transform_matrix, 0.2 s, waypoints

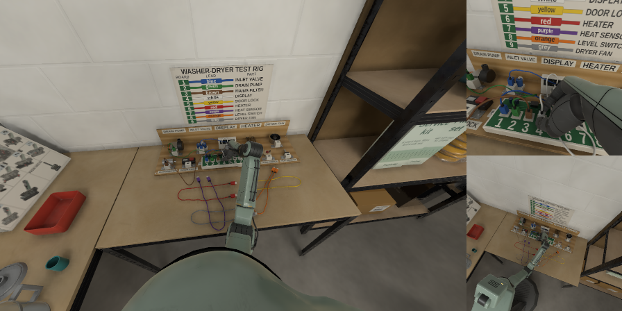R 704 -154 875, 19 49 -85, 95 -32 3, 2, tips 21 42 148, 22 73 149, 8 54 76, -13 51 68. Base. Head -17 46. Camera 107 -24 1516, 67 -20 -72, -29 -96 0
matrix: 0.259 0.947 0.188 0.704 0.813 -0.319 0.487 -0.154 0.521 0.027 -0.853 0.875; gripper: 0.002; thumb: 0.021 0.042 0.148; index: 0.022 0.073 0.149; middle: 0.008 0.054 0.076; ring: -0.013 0.051 0.068
base: 0.000 0.000 0.000
head: -0.296 0.800

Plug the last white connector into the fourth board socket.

matrix: 0.259 0.947 0.189 0.703 0.814 -0.319 0.486 -0.154 0.521 0.028 -0.853 0.877; index: 0.022 0.072 0.148
